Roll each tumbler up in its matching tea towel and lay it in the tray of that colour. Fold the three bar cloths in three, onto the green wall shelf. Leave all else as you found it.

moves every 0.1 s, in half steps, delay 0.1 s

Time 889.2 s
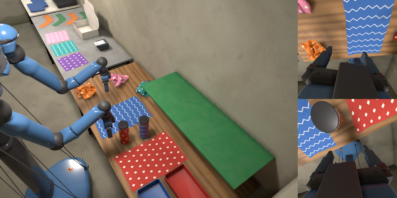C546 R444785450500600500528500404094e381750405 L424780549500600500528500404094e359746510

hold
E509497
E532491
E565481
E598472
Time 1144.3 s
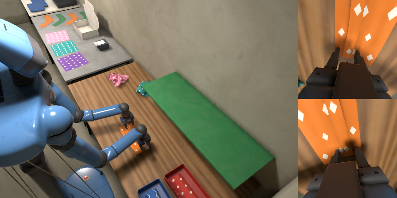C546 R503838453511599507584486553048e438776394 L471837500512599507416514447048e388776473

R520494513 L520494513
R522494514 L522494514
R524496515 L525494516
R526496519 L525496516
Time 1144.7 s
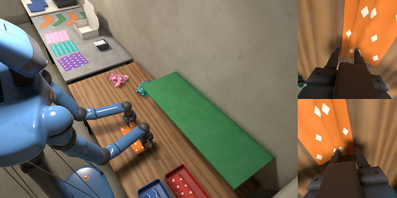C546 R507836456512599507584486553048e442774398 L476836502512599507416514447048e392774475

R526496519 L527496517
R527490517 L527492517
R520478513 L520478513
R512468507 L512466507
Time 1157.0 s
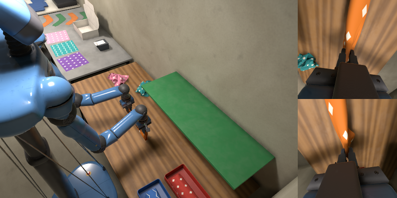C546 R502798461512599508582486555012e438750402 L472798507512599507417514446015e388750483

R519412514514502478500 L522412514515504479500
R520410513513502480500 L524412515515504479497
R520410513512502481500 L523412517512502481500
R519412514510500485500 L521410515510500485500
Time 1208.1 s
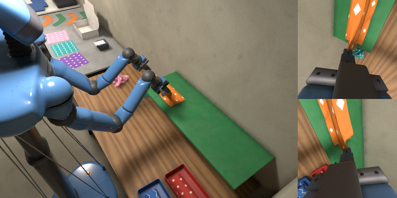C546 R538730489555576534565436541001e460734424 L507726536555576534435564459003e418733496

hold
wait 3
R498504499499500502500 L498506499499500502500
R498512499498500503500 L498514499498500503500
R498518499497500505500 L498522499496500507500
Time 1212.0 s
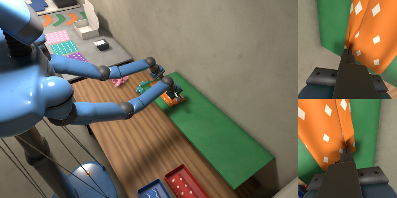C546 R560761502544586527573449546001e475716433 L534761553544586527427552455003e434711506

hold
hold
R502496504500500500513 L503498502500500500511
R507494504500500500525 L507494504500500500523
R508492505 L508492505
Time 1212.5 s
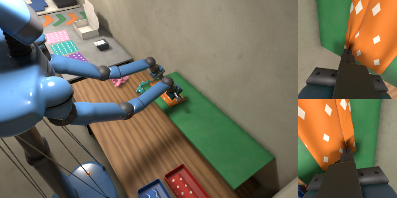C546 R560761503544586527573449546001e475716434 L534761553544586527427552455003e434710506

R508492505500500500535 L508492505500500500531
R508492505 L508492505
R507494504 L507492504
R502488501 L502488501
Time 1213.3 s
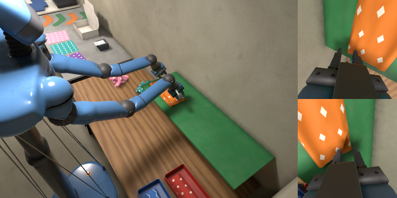C546 R562756503544586527573449546036e476713434 L535756554544586527427552455037e436708507

R485468483 L472466492
R485462479 L468464491
R485462474 L465464492
R488470478 L469472493
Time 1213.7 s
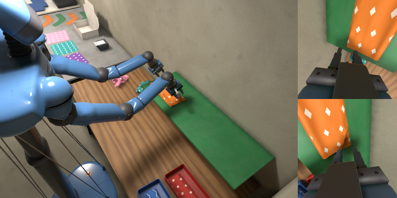C546 R558749499544586527573449546036e474718432 L529748552544585527427552455037e431715505

R491480485 L475484494
R495490492 L488492497
hold
R500500500
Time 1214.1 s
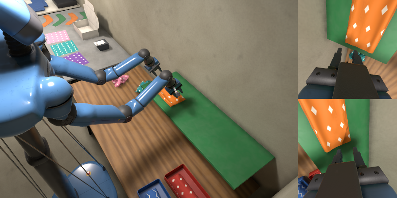C546 R556744496544586527573449546036e473720431 L524744551544585527427552455037e428719504

L500500500
R498498499 L497498498
R486494492503502499500 L480492490499498497500
R472490480506504499500 L462484481500496496500
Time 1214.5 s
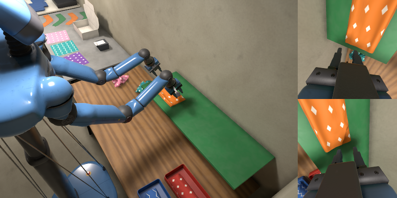C546 R556744496544586527573449546036e473720431 L524744551544586527427552455037e428719504

R458486469508508498500 L442478473500494493500
R450480464511510497500 L427472466499494490500
R446482462512510496500 L420474462499492490500
R446484462512510496500 L419480463499492490500
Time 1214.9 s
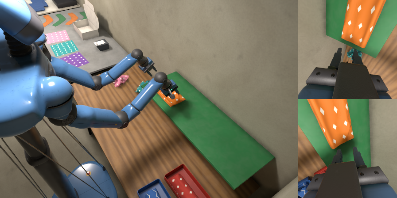C546 R548741490546583530574445538036e467728426 L512740545548583529432556452037e420729501

R446486462511512497500 L421484465499490490500
R449486461511512497500 L421488467500490488497
R449486461514512497500 L424494471496486488500
R446488462515512495500 L428500476492482490500
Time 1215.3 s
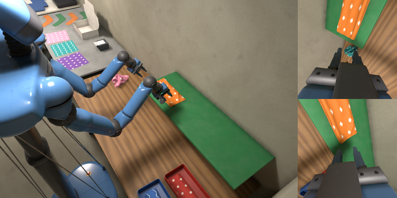C546 R536737481552579533575440527036e458738419 L495736538552579533441561447037e407740495

R448490463515514495500 L438510482486478492500
R451492465517514496500 L445520487482474496500
R459494472519512500500 L450532490480472497500
R466498479520510503500 L451540491480472497500
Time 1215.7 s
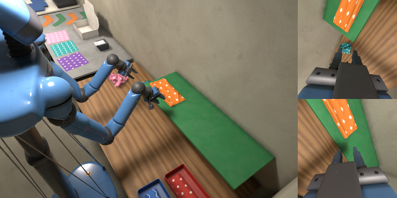C546 R525735473558573537575435512036e447745410 L480737533552579533455559433034e396746491

R473502483522508507500 L454546495480474497500
R474504486522506509500 L455552496480474497500
R472504487522506509500 L459554493482474496500
R472506487522506509500 L462556493480474494500
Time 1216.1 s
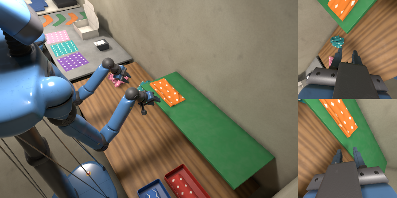C546 R518735469557568545578437496036e441749403 L470748532547582532472548417034e386750487

R475508487522504509500 L467554496480474494500
R477510488522504509500 L473552497480474497500
R477512488522504509500 L483550497480474497500
R479514489524504508500 L490546496482472496500
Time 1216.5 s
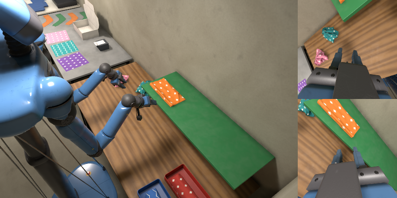C546 R512737466555564554582445483036e434752396 L463760531544585528491536407034e377752483

R480518490524506508500 L492542497483472497500
R479518489522506509500 L494538499486472496497
R479518489522504509500 L495536497486470496497
R480522490522504509500 L497536498486470496500
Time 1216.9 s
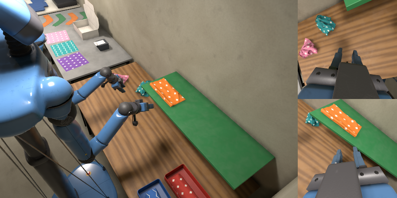C546 R508741464553557563584455470036e425754388 L461769530541587526512523404034e373753481

R484524492522504509500 L497536498486472496500
R485526493522504509500 L497536498486472496500
R486530492524506508500 L497536498485470498500
R488530493524506508500 L498534499486470496500
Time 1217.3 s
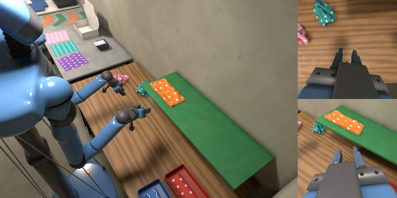C546 R504746462551549570586467461036e415754381 L460778530538589526535512407031e372753480

R487532494522504509500 L498534499486472496500
R489534495522504509500 L497536498486472496500
R490536496522504509500 L497534498486470496500
R492536497524504508500 L497532498484470495500
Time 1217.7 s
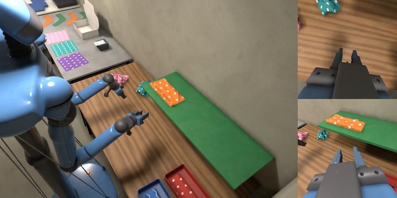C546 R501753460551540576586481452036e406752376 L460786530535591524555501416031e371753480

R494538499524506508500 L498532499484472495500
R497540498521506508500 L498532499486472496500
R498532499516504508500 L501524498489478498500
R500524500511502505500 L501514498494486499500
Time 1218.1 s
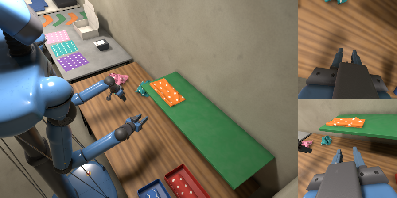C546 R500762460552529580585495447036e400751373 L459793529533592521572490432031e371753480

R500512500506500501500 L500506500496492500500
hold
hold
hold
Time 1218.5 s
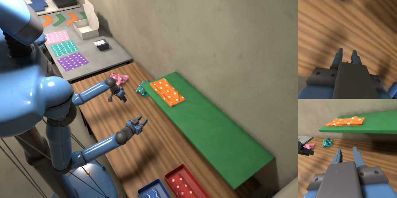C546 R500765460552526581584500446036e400751373 L459795529532593520577487437031e371753480

R500500500 B500502500
B500506500
B500512500
B500518500
B500525500
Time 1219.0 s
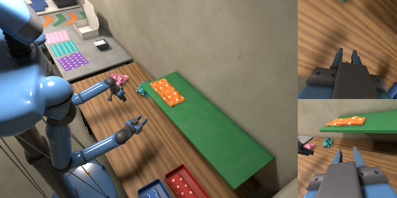C546 R499765461552526581584500446036e398751375 L458795531531593520577488437031e370753483

B500531500
B500536500
B500539500
B500544500
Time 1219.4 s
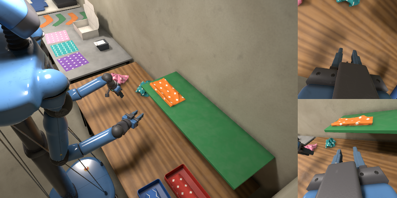C546 R492765473552526581584500446036e392751386 L451795542531593520577487437031e363753494

B500548500
B500551500
B500554500
B500557500
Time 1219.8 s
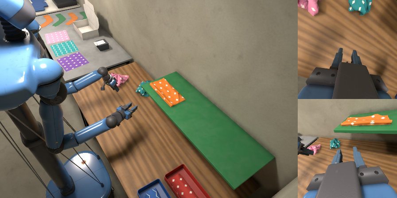C546 R481765491552526581584500446036e381751404 L440795560531593520577487437031e352753511

B500558500
B500559500
B500559500
B500558500
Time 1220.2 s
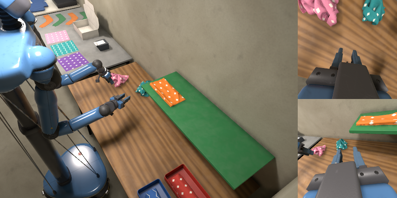C546 R467765513552526581584499446036e367751426 L427795582532593520577487437031e339753533

B500557501
B500555501
B500553500
B500550499
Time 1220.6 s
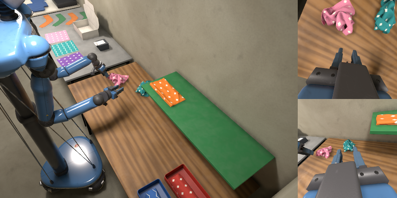C546 R454765535552526581584499446036e354751447 L413795604532593520577487437031e325753555

B500546500
B500541500
B500537500
B500532500
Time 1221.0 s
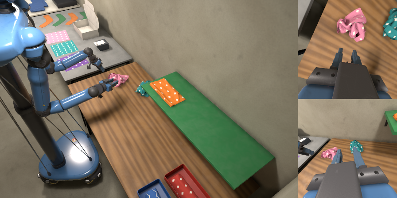C546 R443765552552526581584499446036e343751465 L402795622532593520577487437031e314753572

B500526500
B500520500
B500515500
B500509500
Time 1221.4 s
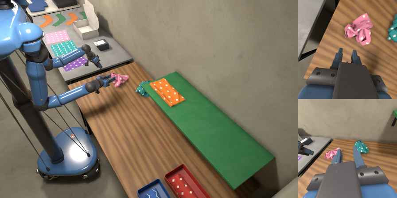C546 R436765563552526581584499446036e336751475 L396795632532593520577487437031e308753582

hold
hold
L507516507498492499500
L514538518494484499500
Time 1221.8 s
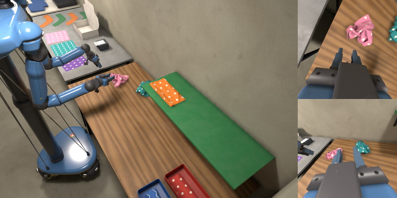C546 R435765564552526581584499446036e335751477 L395795634532593520577487437031e307753584

L520560529492478497500
L522574533490472496497
L523580531489468495500
L523578524489470495500
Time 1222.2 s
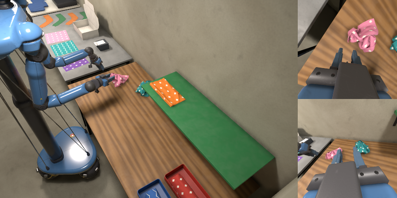C546 R435765564552526581584499446036e335751477 L399807639530593519586483451031e312753588

L519566514492480497500
L515554510497490498500
L512546507
L508540505
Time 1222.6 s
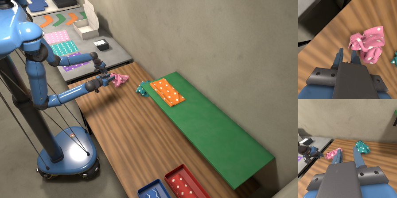C546 R435765564552526581584500446036e335751477 L403823643529594518592478467028e319751592

L507530504
L504522500
L504510500
hold
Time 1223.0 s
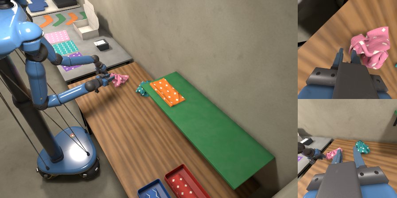C546 R435765564552526581584499446036e335751477 L405830644529594518592478467028e322749594

hold
hold
L502510504
L507522507
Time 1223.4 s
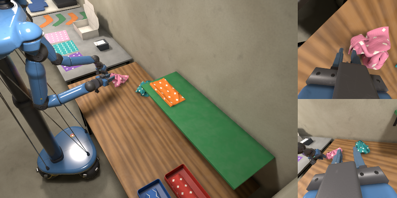C546 R435765564552526581584500446036e335751477 L405830644529594518592478467028e323749594

L507524504
L506520501
L504518498
L504514498500500500489
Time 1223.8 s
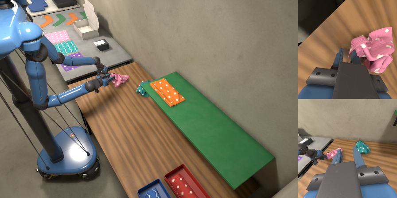C546 R435765564552526581584499446036e335751477 L406835645529594518592478467028e326748597

L507506497
L510500495500500500473
L515496495
L514496497
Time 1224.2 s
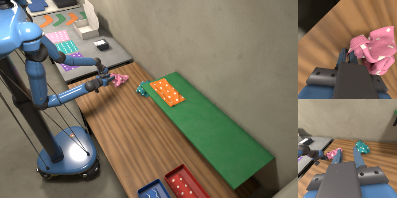C546 R435765564552526581584499446036e335751477 L408837644529594518592478467008e329747597

hold
hold
hold
L499486497502502501500
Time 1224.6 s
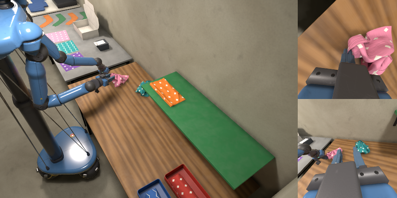C546 R435765564552526581584500446036e335751477 L410837643529594518592478467002e330746598

L500472496502504501500
L500458493503506499500
L498448492503508499500
L498442492504512500500
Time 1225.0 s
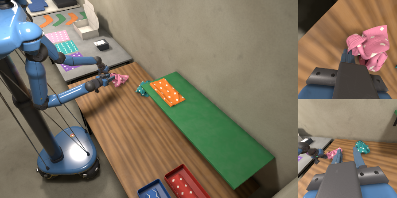C546 R435765564552526581584499446036e335751477 L410831643530594519591479464002e327748596

L501440494506516501500
L503438495511522502500
L502434497515528502500
L502434497515530502500
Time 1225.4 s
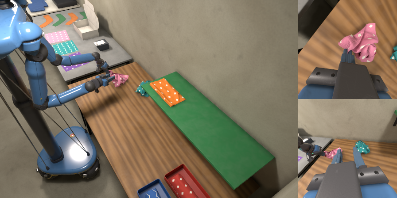C546 R435765564552526581584499446036e335751477 L410818641531593520586481452002e322750592

L503438495515530502500
L503440495515530502500
L503444495515530502500
L505444496515530502500
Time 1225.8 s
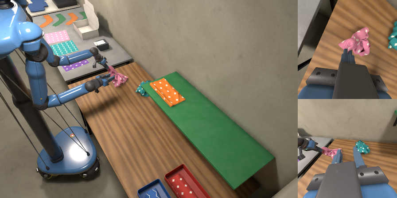C546 R435765564552526581584499446036e335751477 L410803640535591523573490432002e319751590

L505442496515530502500
L503442495515530502500
L503442495518530502500
L503440495519528503500
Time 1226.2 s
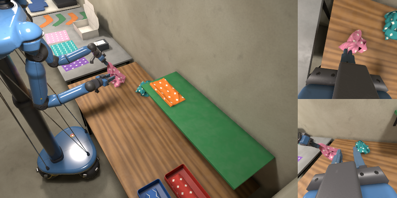C546 R435765564552526581584499446036e335751477 L411791639539589525555500417002e318751589

L501440494519528503500
L503440492519528503500
L503440492521526504500
L504440493521526504500
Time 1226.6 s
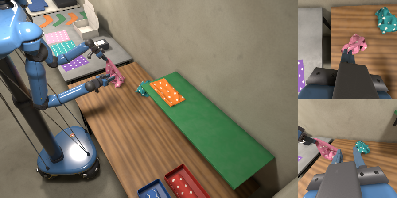C546 R435765564552526581584499446036e335751477 L412778638543585529536514408002e317751589

L504442493519526503500
L503442492521528501500
L504440490522528502500
L504442490521526504500
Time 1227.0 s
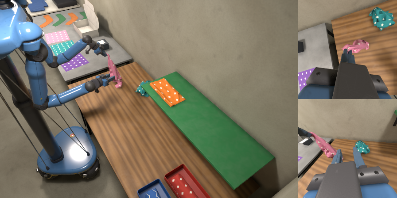C546 R435765564552526581584500446036e335751477 L413764636548581533516529406002e318751588

L503442492519526503500
L503442492519528503500
L504442490519528503500
L504444490522526502500
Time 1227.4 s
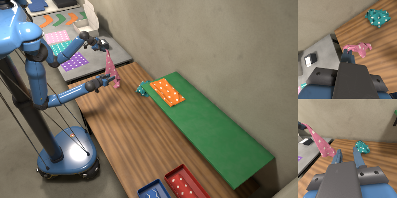C546 R435765564552526581584499446036e335751477 L413752634553577535496544410002e320751589

L505444492522526502500
L505444492521526501500
L504444490521526501500
L505446489521526501500
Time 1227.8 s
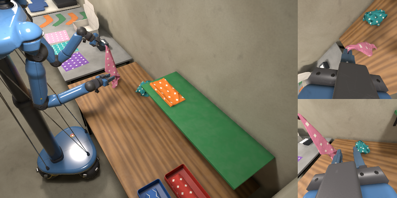C546 R435765564552526581584499446036e335751477 L414739632560572536478558421002e323750589

L506446490521528501500
L505446492521528501500
L504446490522526499500
L505446489522526499500
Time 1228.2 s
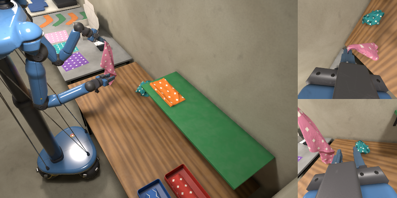C546 R435765564552526581584499446036e335751477 L415727630566567534463569438002e327748591

L505448489521526501500
L505448489521526501500
L505448489521526501500
L505448489521528501500
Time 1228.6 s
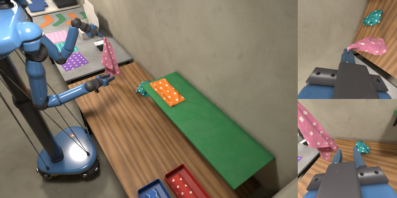C546 R435765564552526581584499446036e335751477 L416715627573562531452577458002e333746593

L505450489522526499500
L503462492517520499500
L503474495512514500500
L502486497506508501500
